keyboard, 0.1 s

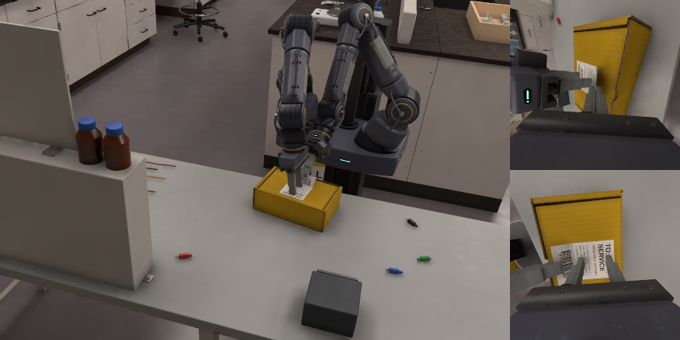R 166 803 1205, 14 98 -11, -45 -3 -89, 40. L 199 792 1266, -34 64 -69, 29 77 57, 0. Base. Camera 893, 3 53 85, 100 -5 0

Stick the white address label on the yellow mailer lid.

L> a1 r3 s2 z14
